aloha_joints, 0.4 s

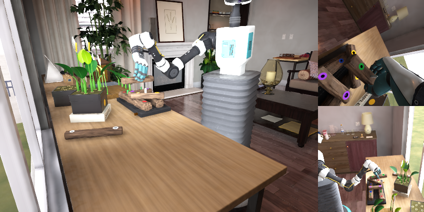R joints 52 25 92 55 -108 -66, 596 -307 181, 33 -14 -93, 24 97 -6, 37, tips 15 20 124, 21 72 126, 4 72 125, -13 71 122, -27 68 109. Torso joints 283. Base. Camera 1354 461 383, -73 -60 -32, -63 78 -2
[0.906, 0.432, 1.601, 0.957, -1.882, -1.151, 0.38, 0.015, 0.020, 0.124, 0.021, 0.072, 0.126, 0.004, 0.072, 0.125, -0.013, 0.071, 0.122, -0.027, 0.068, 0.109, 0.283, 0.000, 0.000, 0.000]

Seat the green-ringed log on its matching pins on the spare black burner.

[0.745, 0.766, 1.613, 1.317, -1.810, -1.305, 0.23, 0.013, 0.042, 0.118, 0.020, 0.059, 0.123, 0.004, 0.065, 0.124, -0.013, 0.068, 0.121, -0.027, 0.068, 0.109, 0.283, 0.000, 0.000, 0.000]
